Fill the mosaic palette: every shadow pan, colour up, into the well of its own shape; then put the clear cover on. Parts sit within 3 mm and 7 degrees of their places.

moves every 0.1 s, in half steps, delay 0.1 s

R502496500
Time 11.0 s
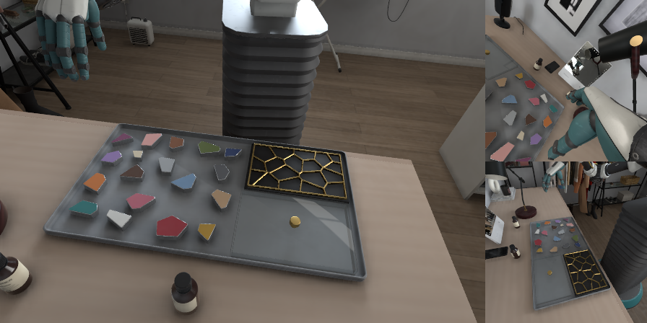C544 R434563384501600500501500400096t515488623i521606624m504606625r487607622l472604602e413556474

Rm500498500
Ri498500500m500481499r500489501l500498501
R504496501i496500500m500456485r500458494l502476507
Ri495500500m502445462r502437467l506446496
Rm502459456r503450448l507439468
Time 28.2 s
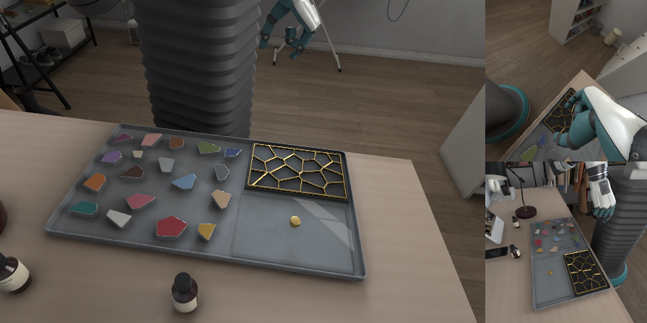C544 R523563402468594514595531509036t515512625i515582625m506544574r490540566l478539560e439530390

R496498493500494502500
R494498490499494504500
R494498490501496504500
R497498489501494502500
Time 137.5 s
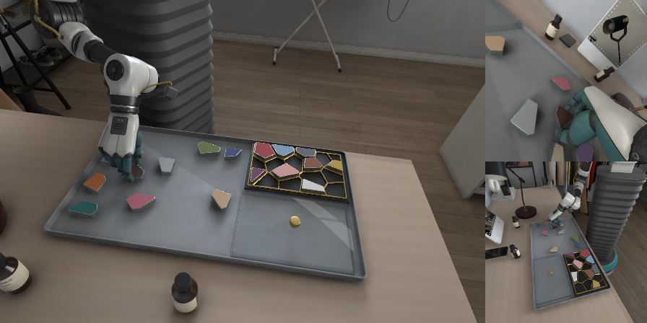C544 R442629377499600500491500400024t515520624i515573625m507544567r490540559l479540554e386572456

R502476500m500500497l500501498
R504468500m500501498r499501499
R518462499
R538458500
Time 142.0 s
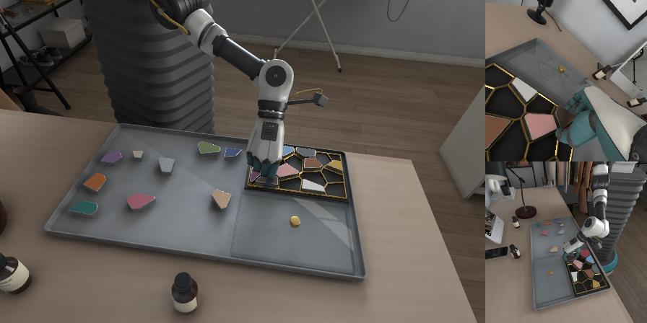C544 R523626372500600500483500401025t514520624i515575625m507545562r490543556l478542551e465555443

hold
hold
Rt501498500
Rt501497500
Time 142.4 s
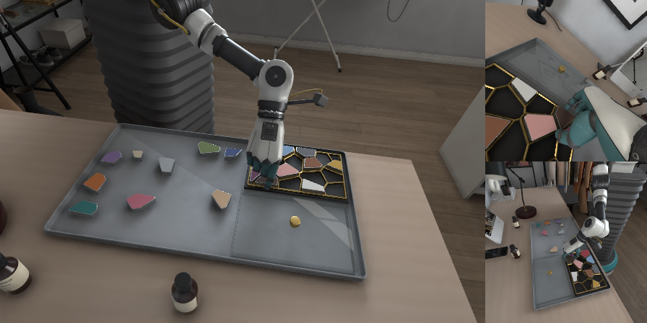C544 R523627372500600500483500401028t514518624i515577625m507545562r490543556l478542551e465555443

hold
hold
hold
hold
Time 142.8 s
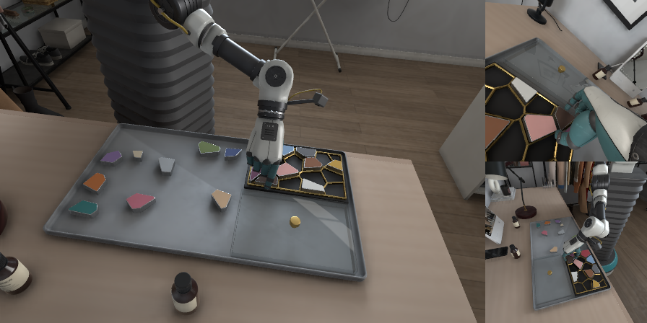C544 R523627372500600500483500401030t514516624i515577625m507545562r490543556l478542551e465555443

Rt501499500
hold
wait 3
R498490502
R498484504t501500501
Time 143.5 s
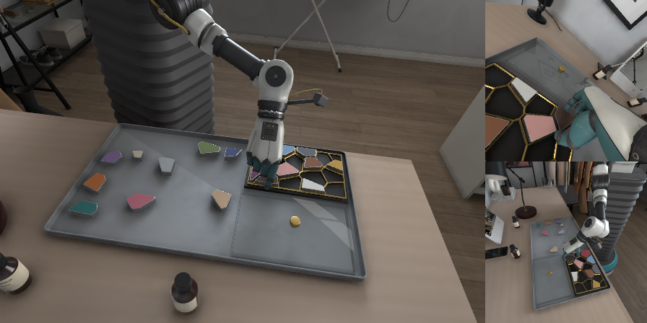C544 R523627372500600500483500401030t514515624i515577625m507545562r490543556l478542551e465555443

R500476502t500501500
R498472502t500497500i500504500m500499503r500499502l500499501
R484470497500496500500i500505500m500499507r500497503l501498505
R466470494500490500500m500499509r500498506l500499504
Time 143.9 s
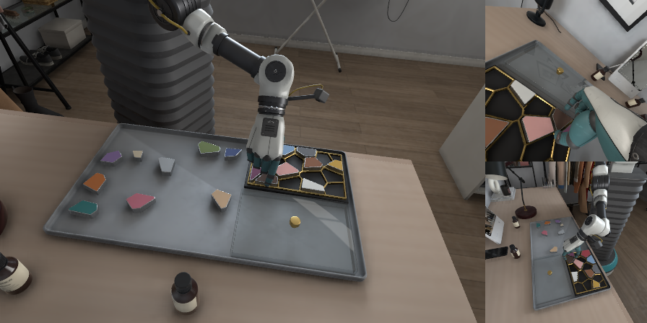C544 R523623372500600500484500401031t515515624i515578625m507545563r490542556l478541551e464556444

R443472487500484500500t500498500r500499504l501498504
R423476484500478500500m500500505l500499504
R407482482500472500500r500500502l501499504
R399486479500470502500r500500502
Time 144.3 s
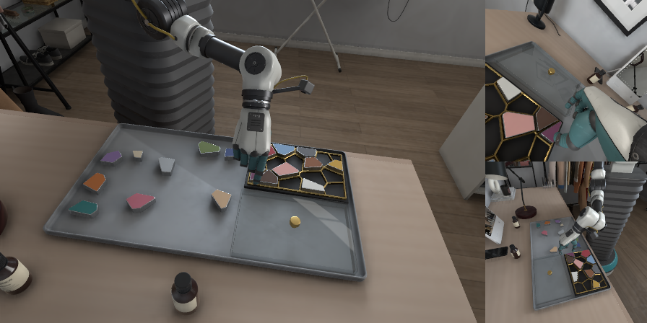C544 R513619370500600500493500400036t515512624i515582625m507543572r490540562l479539556e454564447

R397490479500468502500r500500502
R395494477500468500500r500500502l500500501
R395496477500468500500r500500502
R395496477500468500500r500500502
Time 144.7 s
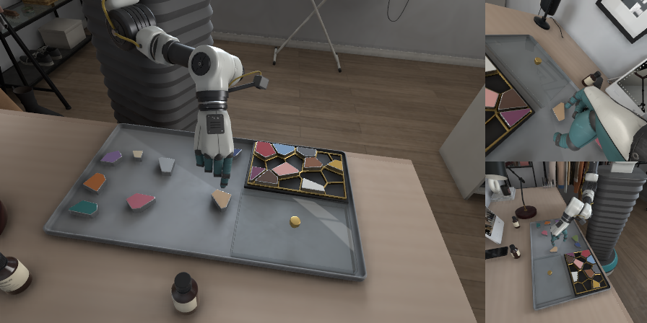C544 R492617365500600500514500401036t515511624i515582625m507543574r490540564l479539559e433572447

R395496477500468500500
R393496477500468500500
R395496477500470500500
R395496477500470500500
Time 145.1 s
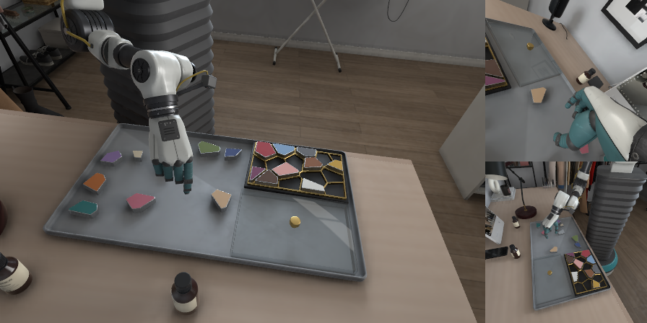C544 R472617360500600500535500406036t515511624i515582625m507543574r490540566l479539560e407573441

R395498477500468500500
R395498477500468500500
R397496477502468500500
R399498477502470500500
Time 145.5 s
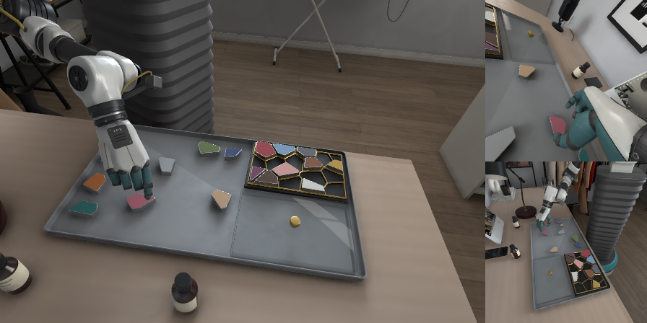C544 R451617355500600500554500416036t515511624i515582625m507543574r490540566l479539560e379560430

R407502480500472500500
R417510482500474500500
R435518485500480500500
R451524488500486500500
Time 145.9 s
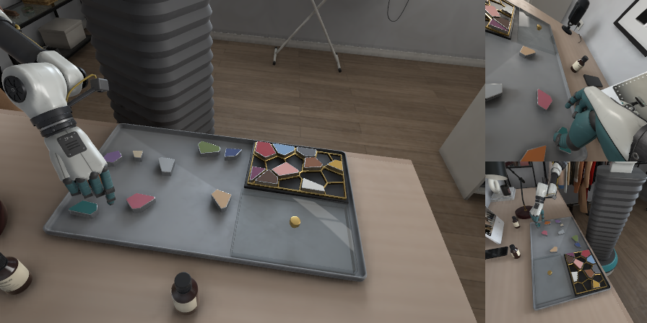C544 R432618351500600500570500428036t515511624i515582625m507543574r490540566l479539560e362539420

R466526492500490500500
R480522497
R492512500
hold
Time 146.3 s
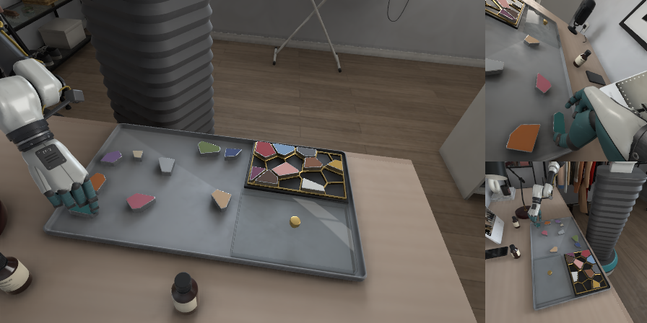C544 R424624349500600500575500434036t515511624i515582625m507543574r490540566l479539560e361537419

hold
R502496502500498500500
hold
hold
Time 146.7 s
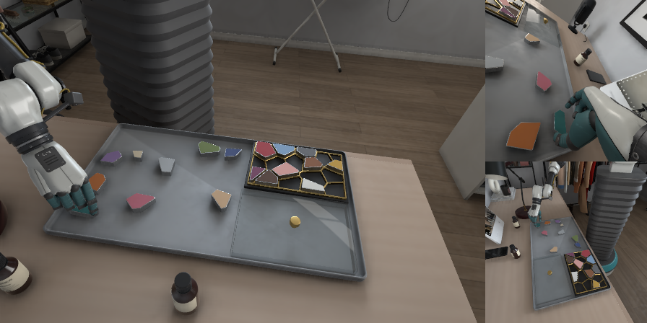C544 R424624349500600500575500434036t515511624i515582625m507543574r490540566l479539560e361537419

hold
hold
hold
R504496504
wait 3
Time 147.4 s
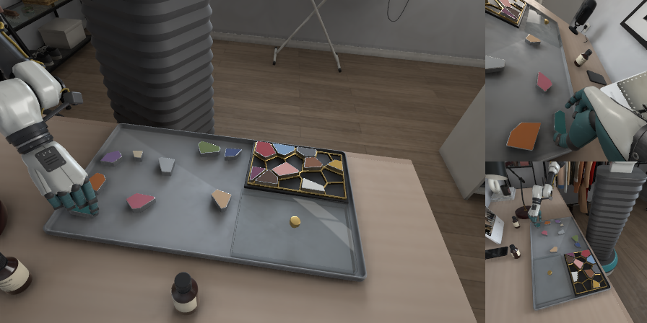C544 R424624349500600500576500435036t515511624i515582625m507543574r490540566l479539560e361537419

R500508500
R500518500
R500522500
R502516502500500502500
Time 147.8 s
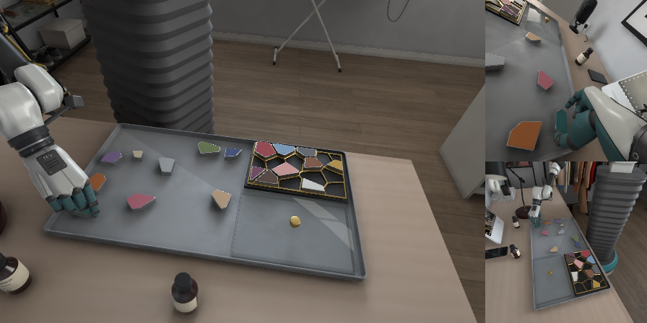C544 R424627349500600500576500435036t515511624i515582625m507543574r490540566l479539560e362540420

R502508502
R502504502
hold
hold
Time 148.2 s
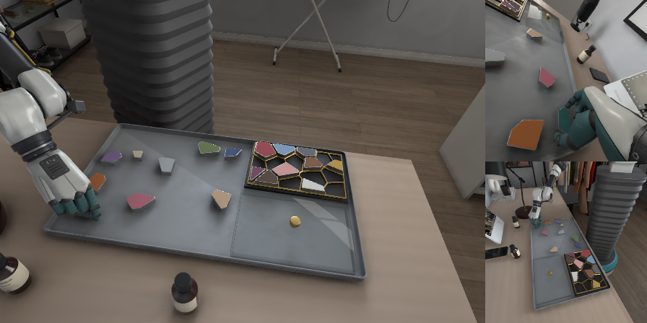C544 R424629349500600500576501435036t515511624i515582625m507543574r490540566l479539560e364543421

hold
Rt500505500i500495500
hold
Rt500505500i500495500
Rt500504500i500495500
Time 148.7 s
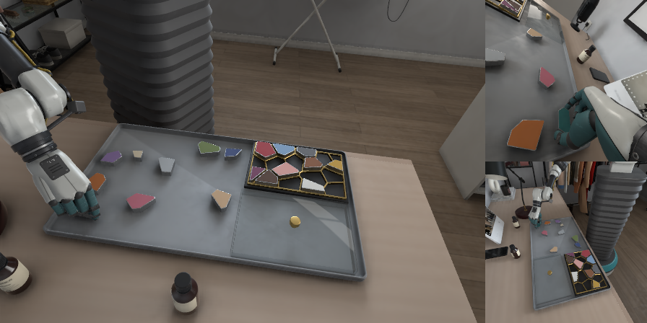C544 R424629349500600500576501435030t515515624i515578625m507543574r490540566l479539560e364543422

Rt500504500i500495500
Rt500501500i500498500
Rt501505499i501495499m500500499r500500499l500501499
Rt501510499i502491499m500500497r500500497l501500497
Rt500511498i501489498l501500497
Rt500512498i501488498m500500497r500500497l501501497
Rm500500497r500500497l501500497
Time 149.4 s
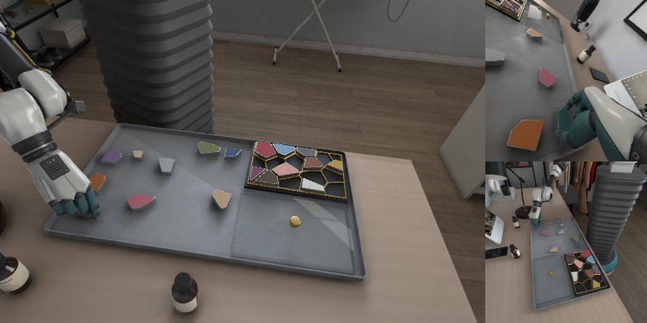C544 R424629349500600500576501435027t515517624i516575625m507544571r490540564l479539557e364543422

Rm500500497r500500497l500500498
Rt501512499i501488498m500500497r500500497l500500498
R502494502
R502490502m500500497r500501497l500501498
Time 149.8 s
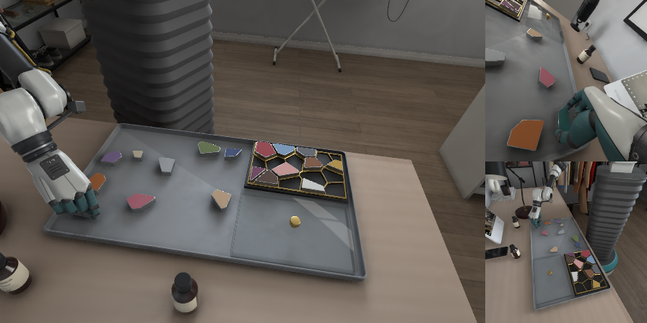C544 R424629349500600500576501435026t515518624i515575625m507544568r490540560l479539554e364543422

R502484502
R502476502m500500497l500501498
R504468502t501512498m500501498r499501499
R520460509500496500500
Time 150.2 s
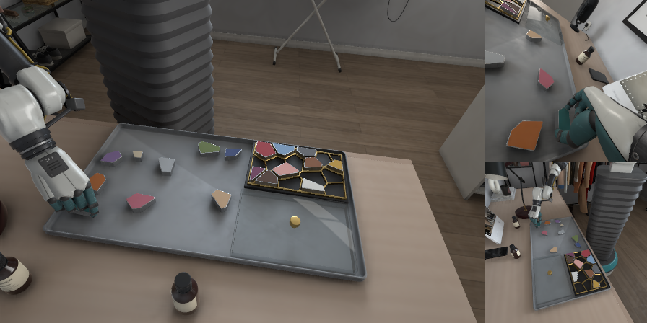C544 R424627349500600500576500434026t515518625i515575625m507544565r490541557l479541552e362541421

R537458516500492500500
R563462525500486500500m500501499r500501499l500501499
R581470532500484500500
R600478537500480500500
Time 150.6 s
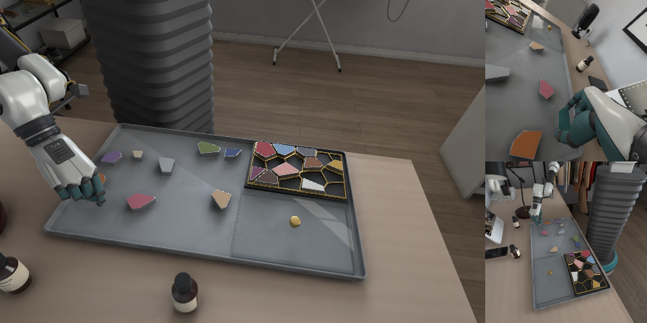C544 R430620351500600500579500438027t515518625i515575625m507545563r490542557l478541551e361536418

R610484539500476500500
R616490542500474500500
R614494544500476500500
R616498544500476500500
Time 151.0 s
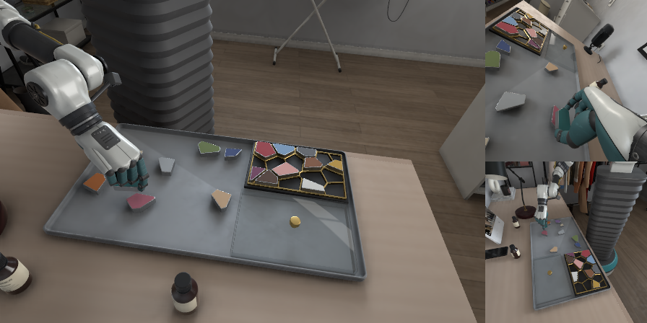C544 R450617358500600500587500451027t515518625i515575625m507545563r490542556l478542551e372550422

R614498541500476500500
R614498541500474500500
R612498541500476500500
R614498543500476500500
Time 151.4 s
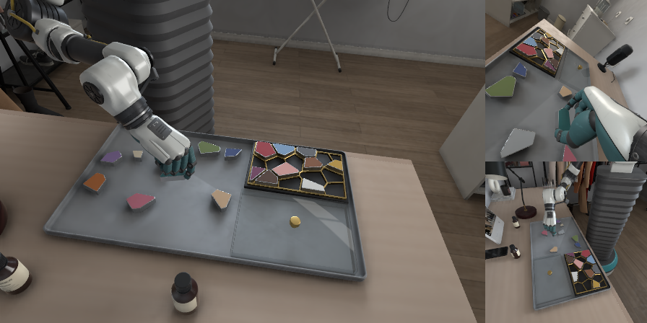C544 R472617366500600500594500466027t515518625i515575625m507545563r490542556l478542551e393565429

R612498543500476500500
R612496541500476500500
R612496541500476500500
R614496542500476500500
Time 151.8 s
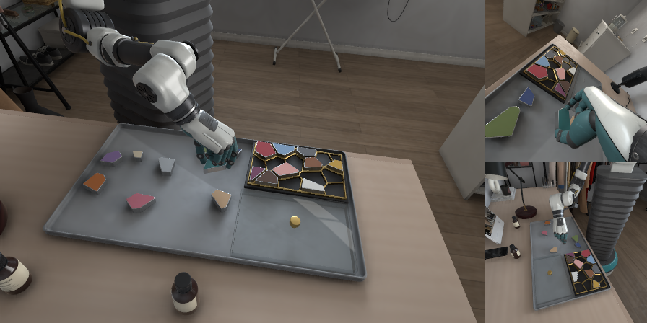C544 R494618374499600500598501482027t515518625i515575625m507545563r490542556l478542551e416571435

R612498543500476498500
R600500539500478498500
R588506534500480500500
R571512527500484500500
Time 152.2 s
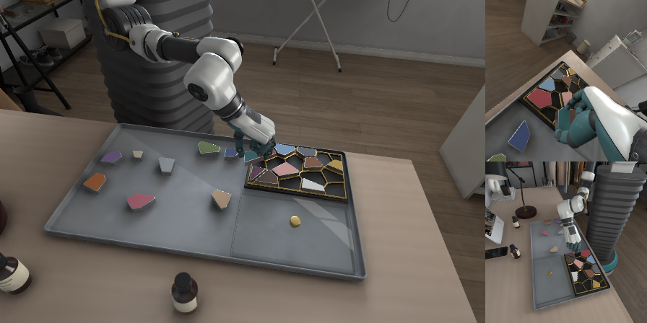C544 R516618382500600500600500498027t515518625i515575625m507545563r490542556l478542551e438568438

R553516523500488500500
R533516516498492498500
R520512509
R510506506
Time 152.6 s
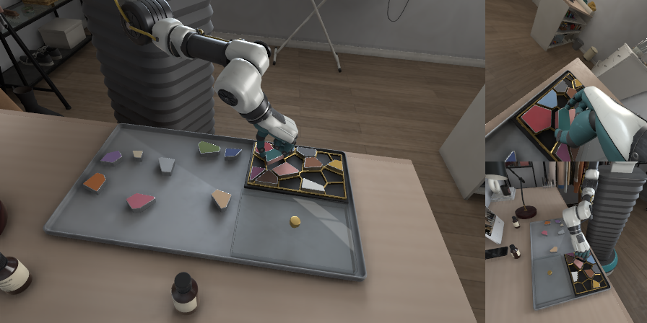C544 R528621386500600500600500507027t515518625i515575625m507545563r490542556l478542551e449564438

R504500504500500500500
hold
hold
hold
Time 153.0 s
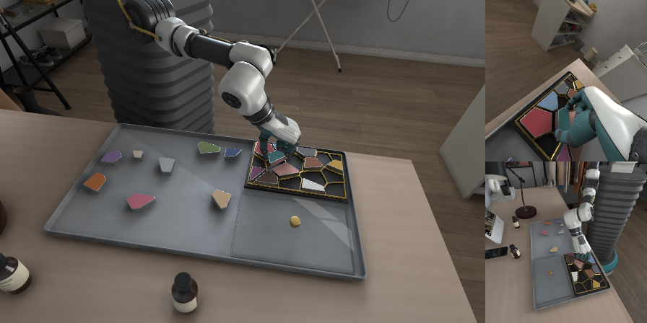C544 R529622387500600500600500508027t515518625i515575625m507545562r490542556l478542551e450563438

hold
R498496502
R496496502
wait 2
R500496502
hold
R500498502
R502504502
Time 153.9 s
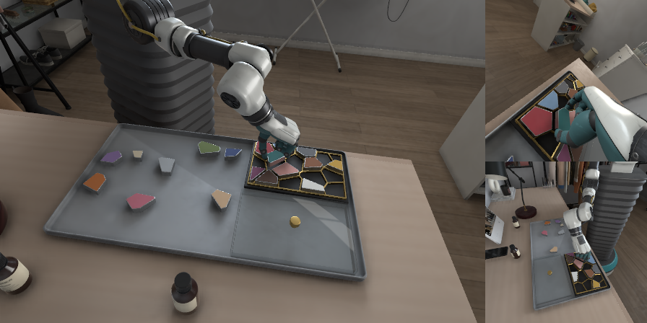C544 R529623387500600500600500508027t515518625i515575625m507545563r490542556l478542551e450563438

R504510504
R504512504500498500500
R502510504
R498508502
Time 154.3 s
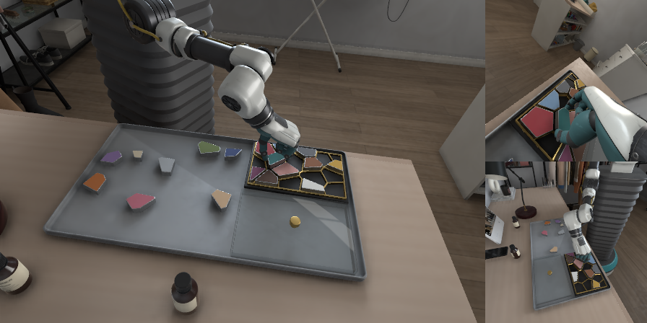C544 R529625387500600500600500508027t515518625i515575625m507545563r490542556l478542551e450563438

R498504502
R500502502
R500500502t501509499i501491499r500501500
Rt500503500i500497500
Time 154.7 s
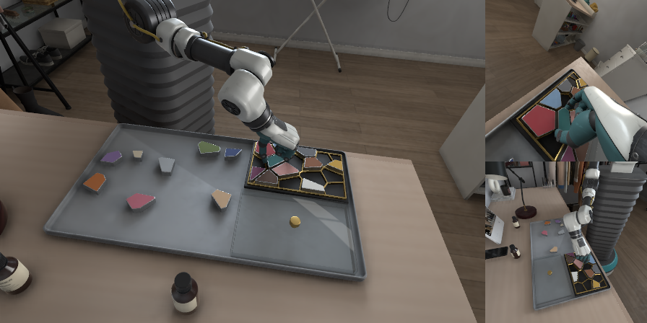C544 R529626387500600500600500509027t515518625i515575625m507545563r490542556l478542551e451562437

Rt500499500i500501500r500499500
Rt500497500i500503500r500499500
Rt500496500i500504500
hold
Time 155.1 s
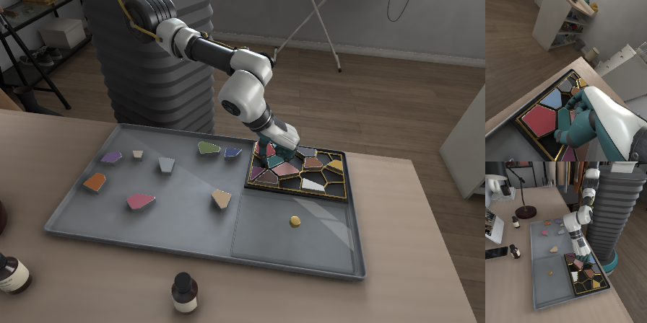C544 R529627387500600500600500509030t515516625i515577626m507545562r490542556l478542551e451562437

Rm500499503r500499502l500499502
Rm500498507r500499503l501498505
Rm500498507r500499507l500499504
Rm500499507r500499506l501498503
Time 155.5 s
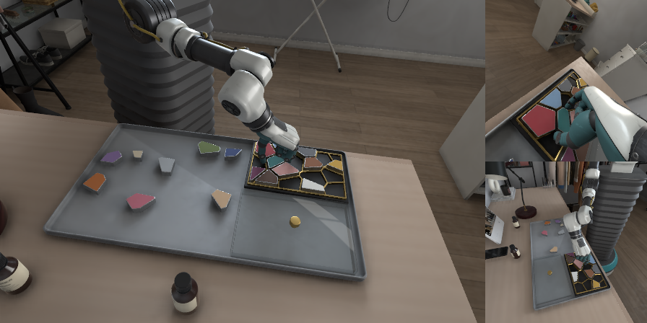C544 R529627387500600500600500509033t515513625i515579626m507544566r490541558l478541553e451562437

Rt500501500m500500505l501499504
Rr500500502l501499504
Rr500500502
Rm500500501
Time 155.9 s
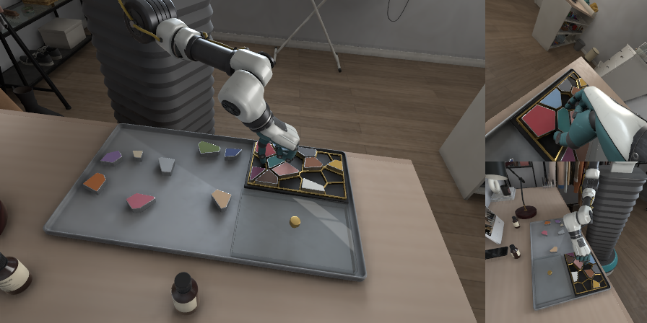C544 R529627387500600500600500509033t515514625i515579626m507543573r490540564l479539558e451562437

R500492502l500500501
R500486502r500500501
R500480502
R500478504
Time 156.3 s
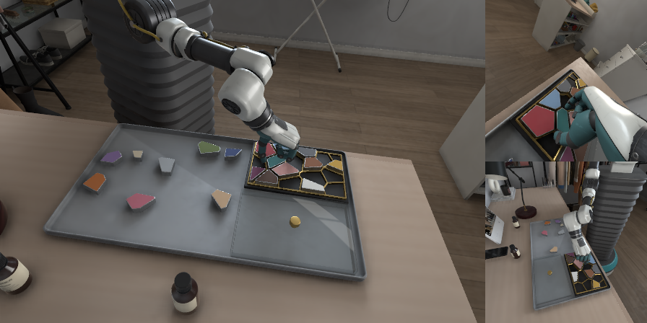C544 R529625387500600500600500509032t515514625i515579626m507543574r490540566l479539559e451562437

R490472504t500505500i500495500
R472470505
R448470504500498500500t500505500i500494500
R424474506t500505500i500494500
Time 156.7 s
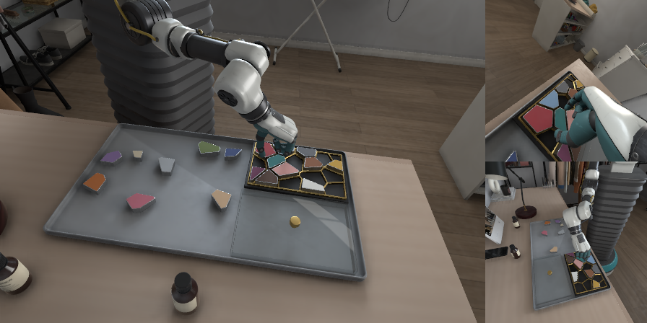C544 R526621387500600500600500509026t515518625i515575626m507543574r490540566l479539560e448564438

R404480507500496500500t500505500
R389486509t500501500
R381490508500496500500t500506499i501493499m500500499r500500499l500500499
R381494508500494500500t500502500i500499500m499500500r500501500l500501500
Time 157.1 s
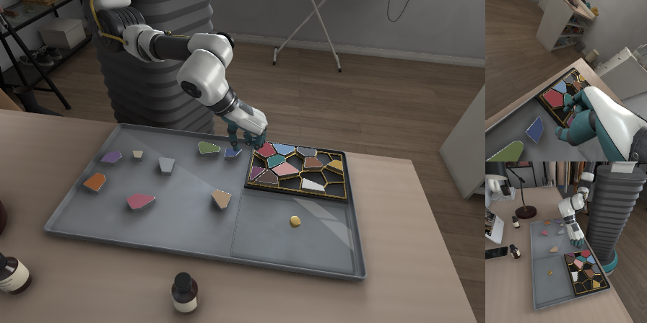C544 R507617388500600500599500511020t515522625i515570626m507543574r490540566l479539560e431571440

R379498508t500501500i500501500l500501500
R381498508502496502500r500500501l500500501
R381498508502496502500
R382498506500494500500
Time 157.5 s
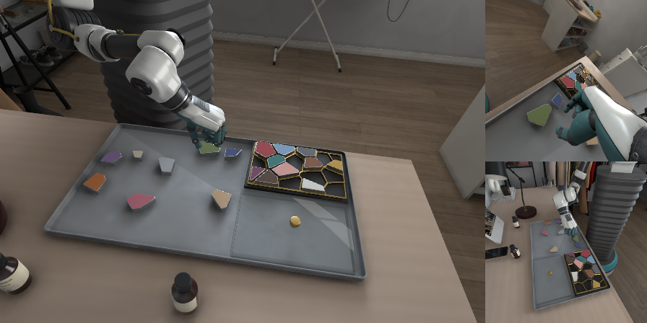C544 R483617389500600500599500514018t515524625i515570626m506543574r490540566l479539560e405571437

R382498506500494500500
R381498508
R387500509502496500500
R400506507502496500500
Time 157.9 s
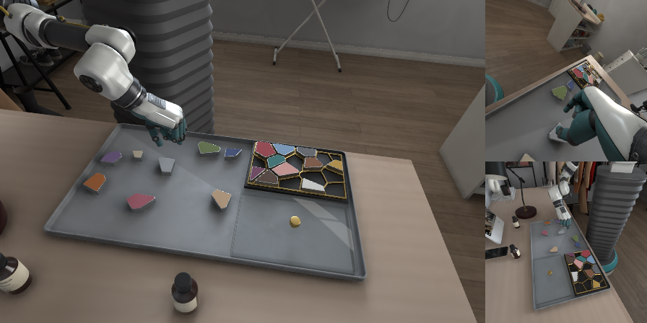C544 R460617390500600499599500517018t515524625i515570626m506543574r490540566l479539560e375558430

R418516504
R436526503500498502500
R454528504500498500500
R472526503500498500500
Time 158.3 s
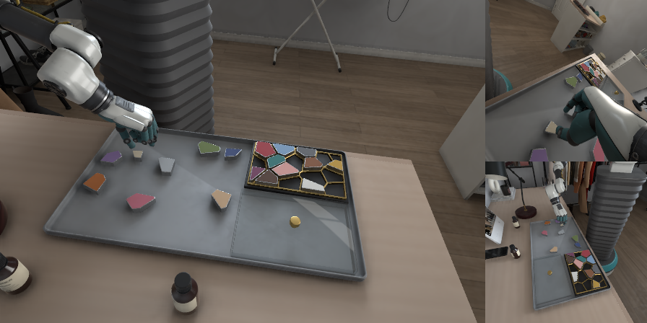C544 R444621391500600500598500519018t515524625i515570626m506543574r490540566l479539560e360539422

R486518501
R496508502
hold
hold
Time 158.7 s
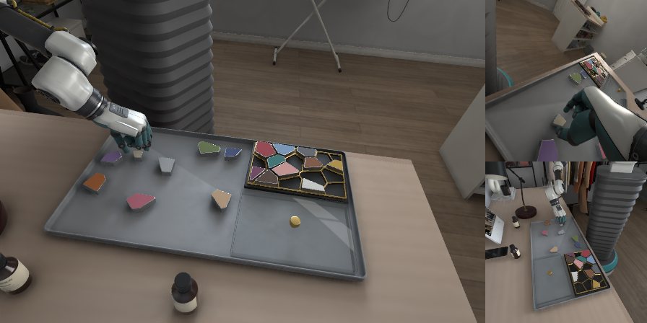C544 R441624391500600500598500520018t515524625i515570626m506543574r490540566l479539560e359539423

hold
hold
R506498500
hold
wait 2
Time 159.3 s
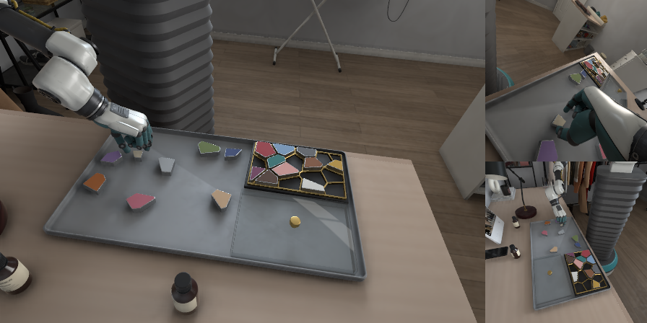C544 R441624391500600500598500520018t515524625i515570626m506543574r490540566l479539560e359539423

R500508500
R498518500
R500522502
R502516502
R502510502
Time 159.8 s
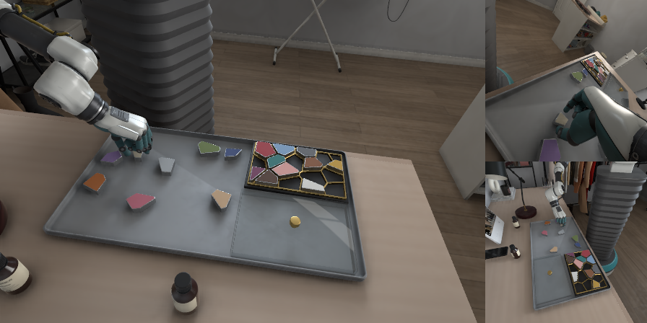C544 R441627391500600500598500520018t515524625i515570626m506543574r490540566l479539560e360542425

hold
hold
R502498500
Rt500506500i500495500
hold
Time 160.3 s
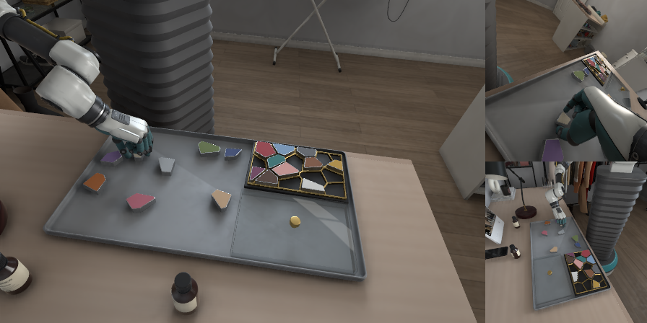C544 R441629391500600500598500520018t515524625i515570626m506543574r490540566l479539560e361544427

Rt500506500i500494500
Rt500505500i500494500
Rt500505500i500494500
Rt500503499i500496499r500500499l500500499
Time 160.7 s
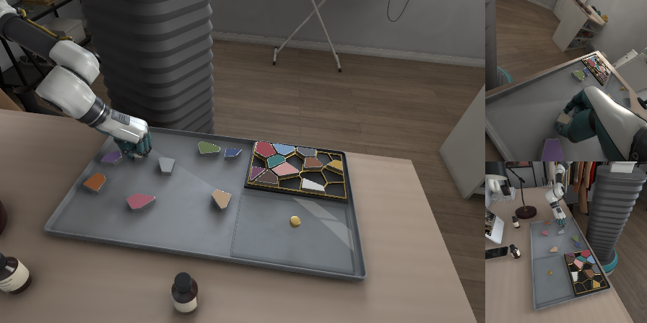C544 R441629391500600500598500520009t515530625i515565626m506543574r490540566l479539560e361544427

Rt501507497i501492497m500500498r500500497l500500498
Rt501512496i502488496m501500497l501500497
Rr500500497
Rm500500497r500500497l501501497
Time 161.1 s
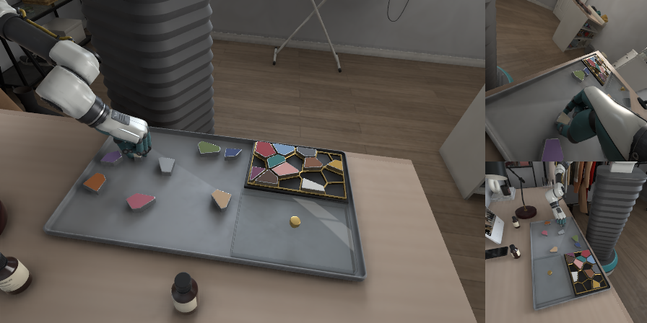C544 R441629391500600500598500520008t515530624i515563625m506543572r490540564l479539558e361544427

Rt501512497m500500497r500500497
Rm500500497r500500497l500500498
Rm500500497r500500497l500500498
hold
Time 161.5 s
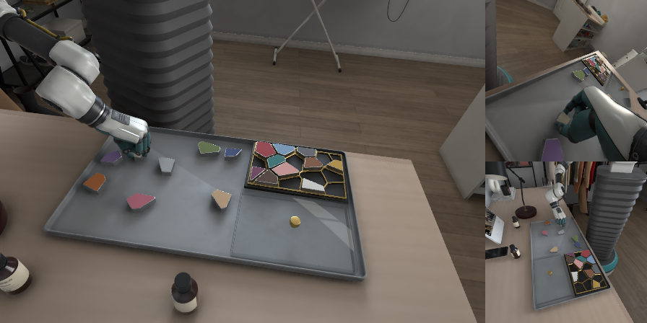C544 R441629391500600500598500520007t515530624i516563625m507543568r491540560l479540555e361544427

R502492502m500500497r500501497l500501498
R502484502
R502474502m500500497l500501498
R502466500m500501498r499501499
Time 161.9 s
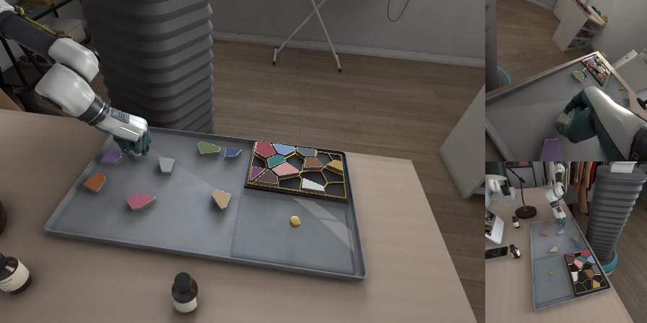C544 R441627391500600500598500520008t515531624i516563625m507543565r491541557l479541552e360543426

R502454500
R502444500
R502450500m500501499r500502499l500501499
R504464502
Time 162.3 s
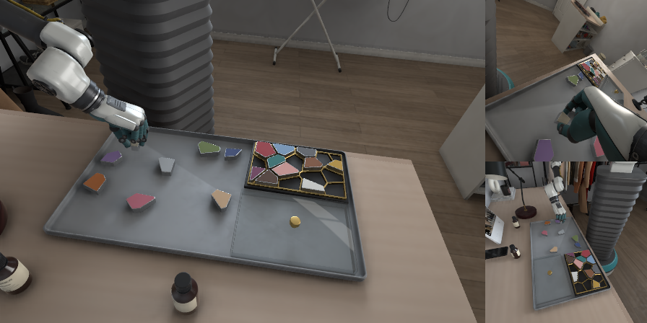C544 R441619391500600500598500520008t515531624i516563625m507544563r490542557l478541551e357532418

R504480502
R504490502
hold
hold
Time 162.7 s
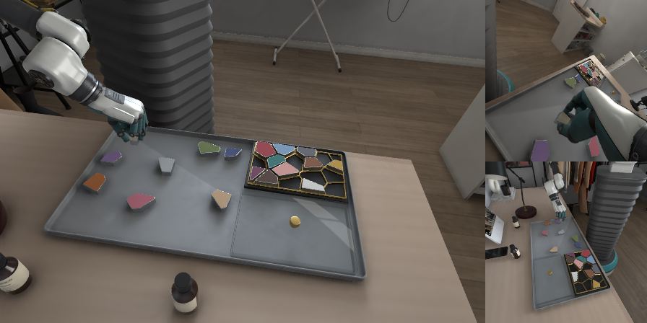C544 R441615391500600500598500520008t515531624i516563625m507545563r490543556l478542551e357522412

hold
B501501499
B504504497
B509509493
B515514490
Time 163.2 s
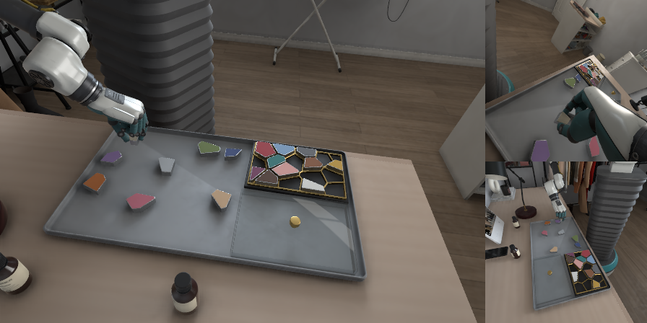C544 R441615391500600500598500519008t515531624i516563625m507545563r490543556l478542551e358523413

B520519486
B525523483
B529528480
B534532477
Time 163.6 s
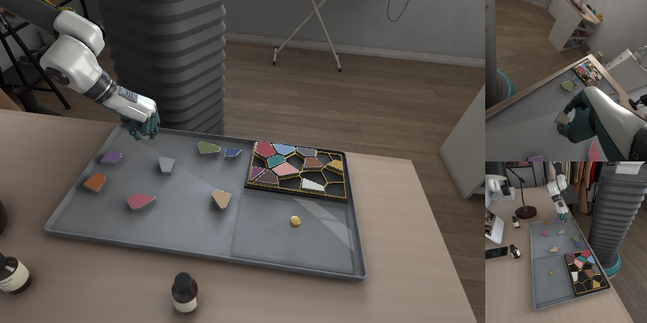C544 R449615393500600500599500515008t515531624i516563625m507545563r490543556l478542551e365523418

B538535474
B542538471
B545541469
B548544467
